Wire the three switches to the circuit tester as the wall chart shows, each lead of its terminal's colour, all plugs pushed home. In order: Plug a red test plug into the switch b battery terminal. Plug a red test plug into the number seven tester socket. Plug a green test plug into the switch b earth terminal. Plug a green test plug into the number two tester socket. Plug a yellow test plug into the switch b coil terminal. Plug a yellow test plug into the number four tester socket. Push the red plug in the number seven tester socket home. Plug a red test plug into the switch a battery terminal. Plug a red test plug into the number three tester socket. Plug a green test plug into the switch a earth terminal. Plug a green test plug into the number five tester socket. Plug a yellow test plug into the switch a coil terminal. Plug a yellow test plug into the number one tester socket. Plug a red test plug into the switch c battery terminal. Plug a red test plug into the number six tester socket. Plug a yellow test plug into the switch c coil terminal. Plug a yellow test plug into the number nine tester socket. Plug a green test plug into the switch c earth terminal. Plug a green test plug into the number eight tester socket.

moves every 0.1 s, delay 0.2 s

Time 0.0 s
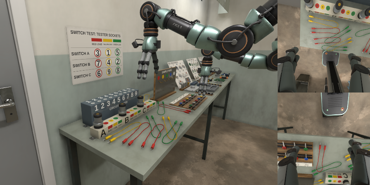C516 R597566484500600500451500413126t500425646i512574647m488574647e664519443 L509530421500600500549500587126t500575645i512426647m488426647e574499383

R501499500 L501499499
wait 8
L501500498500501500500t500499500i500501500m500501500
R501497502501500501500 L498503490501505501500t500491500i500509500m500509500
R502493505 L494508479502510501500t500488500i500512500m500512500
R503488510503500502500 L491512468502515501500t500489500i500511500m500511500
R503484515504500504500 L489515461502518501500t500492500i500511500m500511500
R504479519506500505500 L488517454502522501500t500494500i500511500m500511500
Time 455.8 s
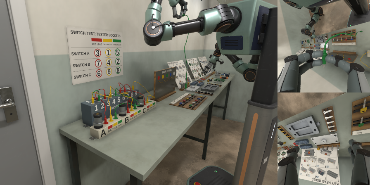C516 R656553605490589544421519442126t500425646i512574647m488574647e704550533 L564458514555571544445571456005t500512631i512490631m488490631e516488458

hold
hold
hold
hold
hold
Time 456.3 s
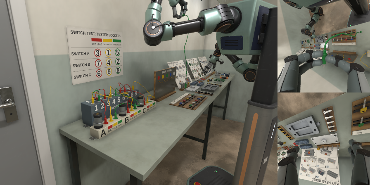C516 R656553605490589544421519442126t500425646i512574647m488574647e704550533 L564458514555571544445571456005t500512631i512490631m488490631e516488458

hold
hold
hold
hold
hold
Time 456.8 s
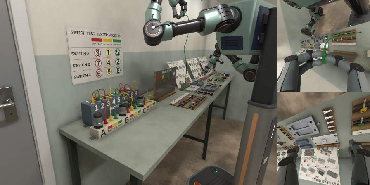C516 R656553605490589544421519442126t500425646i512574647m488574647e704550533 L564458514555571544445571456005t500512631i512490631m488490631e516488458

hold
hold
hold
hold
hold
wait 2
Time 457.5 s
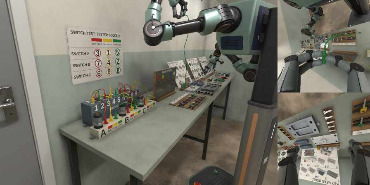C516 R656553605490589544421519442126t500425646i512574647m488574647e704550533 L564458514555571544445571456005t500512631i512490631m488490631e516488458

L502511499496502496500
L502524498492503491500
L501534497488504487500
L501541495485505484500
L501549494483504482500
L501555493482503480500
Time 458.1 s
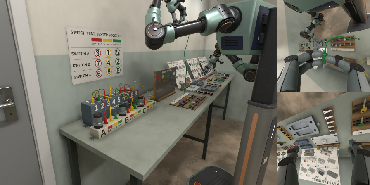C516 R656553604490589543421519442126t500425646i512574647m488574647e704550533 L564469514567567531453571449005t500512631i512490631m488490631e518495448

L501556490482502480500
L500558489481500480500
L495560489481496480500
L488561490481491479500
L480556494483485481500
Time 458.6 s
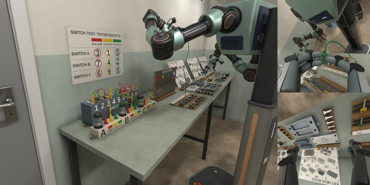C516 R656553605490589543421519442126t500425646i512574647m488574647e704550533 L564502509591541509480562424005t500512631i512490631m488490631e527506431

L474551500485480483500
L474547509487475488500
L480544517489473493500
L488541524491471498500
L496540531492469502500
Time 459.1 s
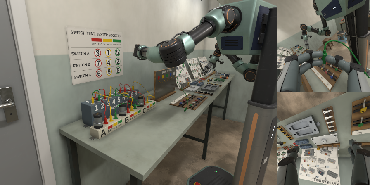C516 R656553604490589544421519442126t500425646i512574647m488574647e704550533 L551529512591520537527539412005t500512631i512490631m488490631e535510420

L501536534494469505500
L504533533495469507500
L505531529496468507500
L505527523497468506500
L504522516500468504500
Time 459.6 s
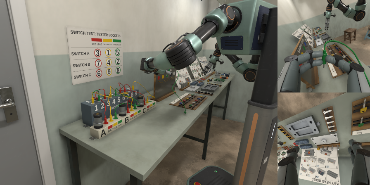C516 R656553605490589544421519442126t500425646i512574647m488574647e704550533 L550550529556531577570534437004t500512630i512490631m488491631e542512411

L502518509502468503500
L499515500504469500500
L496513493507468498500
L493510488508469496500
L491509484507469495500
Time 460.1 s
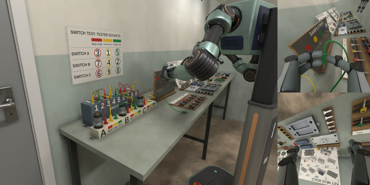C516 R656553605490589544421519442126t500425646i512574647m488574647e704550533 L549560533509529595591536481004t500512630i512490631m488491631e567523403

L490507482507470494500
L489506481507470493500
L488507480506470493500
L487508480505469492500
L487509483505471493500
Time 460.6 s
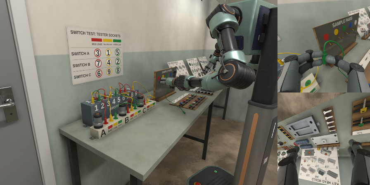C516 R656553604490589544421519442126t500425646i512574647m488574647e704550533 L541565523453518586587523543005t500512631i512490631m488491631e600531404

L487512485507472495500
L489513488508475498500
L490515492508478501500
L490515496508482504500
L486520501508486506500
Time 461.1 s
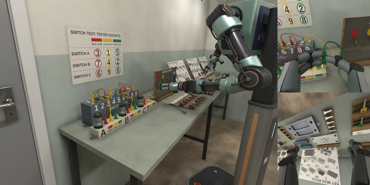C516 R656553605490589544421519442126t500425646i512574647m488574647e704550533 L534570516421515559561510579005t500512631i512490631m488490631e623536421

L480525506508490506500
L476526509506493504500
L475523510
L480517508
L485511506
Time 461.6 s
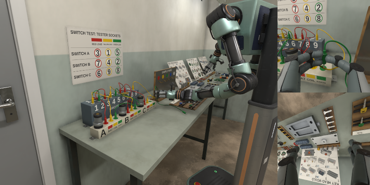C516 R656553605490589543421519442126t500425646i512574647m488574647e704550533 L524582518410501543543503590005t500512631i512490631m488490631e614545435

L491505503
hold
hold
hold
hold
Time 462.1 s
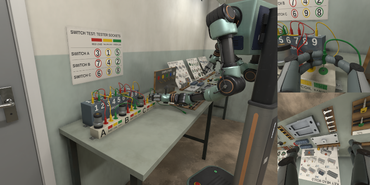C516 R656553605490589543421519442126t500425646i512574647m488574647e704550533 L518586521410501543543503590005t500512631i512490631m488490631e609547437

hold
hold
L500499499
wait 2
L500502498501501500500
L500505497502501500500
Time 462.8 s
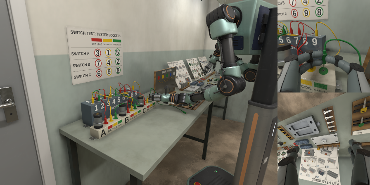C516 R656553605490589543421519442126t500425646i512574647m488574647e704550533 L518586521410502543543503590005t500512631i512490631m488490631e609547437

L501505497
L501504498
L501503499
L500503500
L499502500
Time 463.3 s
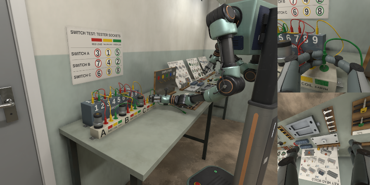C516 R656553605490589543421519442126t500425646i512574647m488574647e704550533 L518589520410501544544502590005t500512631i512490631m488490631e608547437

L498501500
L498501500
L498501500
L499501499
L500501499
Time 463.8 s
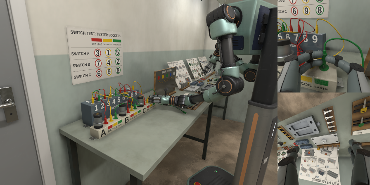C516 R656553605490589543421519442126t500425646i512574647m488574647e704550533 L518589520410501544544502590005t500512631i512490631m488491631e608548438

L500502499
L500503499
hold
hold
hold
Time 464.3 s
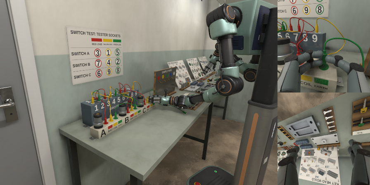C516 R656553605490589543421519442126t500425646i512574647m488574647e704550533 L518590520410501543543502590004t500512631i512490631m488491631e607548438

hold
L500504499
L500507499
L500510498
L500510498
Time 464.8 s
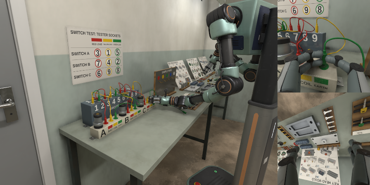C516 R656553605490589543421519442126t500425646i512574647m488574647e704550533 L518591520410501544544502590005t500512631i512490631m488491631e607548439

L499512499
L499513498
L500512498500500499500
L501513498
hold
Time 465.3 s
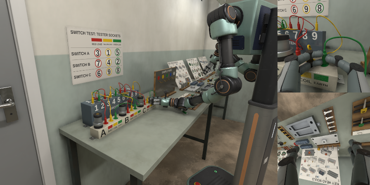C516 R657553604489589544421519442126t500425646i512574647m488574647e704550533 L518593521410499543543503590005t500512631i512490631m488490631e606548441

L499513498
L499509498
L500506498
L500503498
L500501498
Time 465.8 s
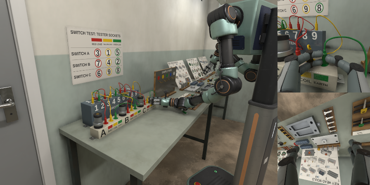C516 R656553605489589543421519442126t500425646i512574647m488574647e704550533 L518593521410501543543503590005t500512631i512490631m488490631e606548440

hold
L500501498
hold
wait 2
Lt500484489i500512493m500513492
Lt500492494i500505496m500506496
